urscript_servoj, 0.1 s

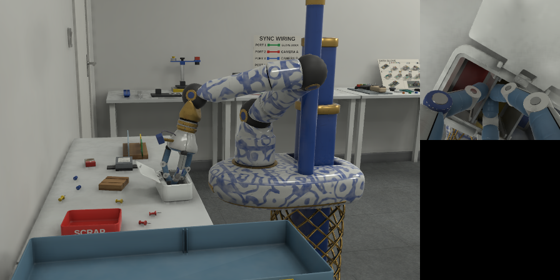R joints 75 -61 84 134 78 63 57, 382 199 45, 27 8 -96, 3 -100 -8, 0, tips 0 -10 147, 6 4 146, -6 4 146. Torso joints 384. Base. Camera 594 1426 451, -25 -94 -22, -97 25 1
servoj([1.3063, -1.0683, 1.4688, 2.3438, 1.3552, 1.0947, 0.9983])
rq_move(254)
set_thumb([0.000, -0.010, 0.147])
set_index([0.006, 0.004, 0.146])
set_middle([-0.006, 0.004, 0.146])
set_torso([0.384])
set_base([0.000, 0.000, 0.0000])

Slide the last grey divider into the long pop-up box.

servoj([1.3063, -1.0686, 1.4698, 2.3442, 1.3566, 1.0938, 0.9980])
rq_move(253)
set_thumb([0.000, -0.011, 0.147])
set_index([0.007, 0.004, 0.146])
set_middle([-0.007, 0.004, 0.146])
